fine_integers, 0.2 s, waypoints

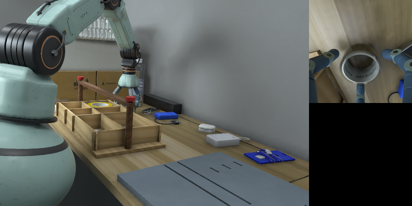R 553 178 37, 0 0 -100, 38 -92 0, 91, tips 0 -54 147, 46 26 146, -47 27 146. Base. Camera -459 -660 325, 81 55 -20, 57 -82 6
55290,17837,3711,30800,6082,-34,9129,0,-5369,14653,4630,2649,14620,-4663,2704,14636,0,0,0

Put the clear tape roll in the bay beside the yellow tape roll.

55296,17835,3725,30800,6081,-34,6649,0,-4098,14651,3546,2058,14619,-3579,2113,14635,-17,9,3
